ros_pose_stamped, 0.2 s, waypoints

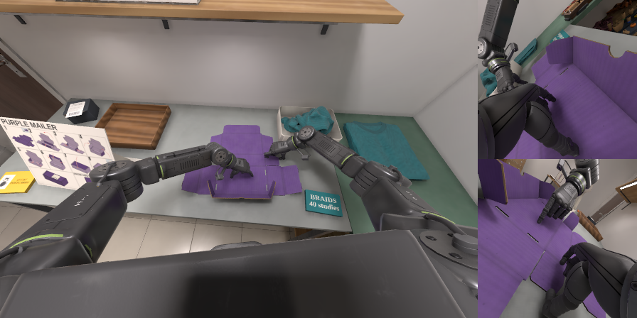R 524 -216 5, 3 13 -99, 15 98 13, 31, tips 13 9 91, 13 68 92, 5 36 62, -8 34 55, -18 33 50. L 441 -53 12, 0 1 -100, 2 100 1, 56, tips 13 7 104, 12 -87 104, 5 -37 63, -8 -34 56, -18 -33 50. Base. Head -6 57. Camera 120 -7 663, 54 -5 -84, -10 -100 0
right_pose: {position: {x: 0.5236, y: -0.2158, z: 0.0047}, orientation: {x: 0.075, y: 0.995, z: 0.064, w: 0.009}}
right_gripper: {position: 0.0312}
right_thumb: {thumb_x: 0.0128, thumb_y: 0.0087, thumb_z: 0.0909}
right_index: {index_x: 0.0131, index_y: 0.0685, index_z: 0.0915}
right_middle: {middle_x: 0.0051, middle_y: 0.0365, middle_z: 0.0624}
right_ring: {ring_x: -0.0083, ring_y: 0.0340, ring_z: 0.0552}
right_little: {little_x: -0.0181, little_y: 0.0327, little_z: 0.0500}
left_pose: {position: {x: 0.4413, y: -0.0525, z: 0.0119}, orientation: {x: 0.011, y: 1.000, z: 0.004, w: 0.002}}
left_gripper: {position: 0.0561}
left_thumb: {thumb_x: 0.0129, thumb_y: 0.0067, thumb_z: 0.1038}
left_index: {index_x: 0.0123, index_y: -0.0870, index_z: 0.1042}
left_middle: {middle_x: 0.0052, middle_y: -0.0369, middle_z: 0.0626}
left_ring: {ring_x: -0.0083, ring_y: -0.0336, ring_z: 0.0557}
left_little: {little_x: -0.0181, little_y: -0.0333, little_z: 0.0499}
base: {forward: 0.0000, left: 0.0000, turn_left: 0.000}
head: {pan: -0.098, tilt: 1.002}

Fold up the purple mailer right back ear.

right_pose: {position: {x: 0.5249, y: -0.2118, z: 0.0036}, orientation: {x: 0.075, y: 0.995, z: 0.069, w: 0.008}}
right_gripper: {position: 0.0294}
right_thumb: {thumb_x: 0.0130, thumb_y: 0.0109, thumb_z: 0.0902}
right_index: {index_x: 0.0129, index_y: 0.0688, index_z: 0.0919}
right_middle: {middle_x: 0.0051, middle_y: 0.0366, middle_z: 0.0627}
right_ring: {ring_x: -0.0085, ring_y: 0.0339, ring_z: 0.0545}
right_little: {little_x: -0.0178, little_y: 0.0324, little_z: 0.0506}
left_pose: {position: {x: 0.4402, y: -0.0516, z: 0.0022}, orientation: {x: 0.014, y: 1.000, z: 0.017, w: 0.000}}
left_gripper: {position: 0.0410}
left_thumb: {thumb_x: 0.0110, thumb_y: 0.0022, thumb_z: 0.1045}
left_index: {index_x: 0.0153, index_y: -0.0767, index_z: 0.1063}
left_middle: {middle_x: 0.0052, middle_y: -0.0369, middle_z: 0.0627}
left_ring: {ring_x: -0.0083, ring_y: -0.0335, ring_z: 0.0557}
left_little: {little_x: -0.0178, little_y: -0.0333, little_z: 0.0493}
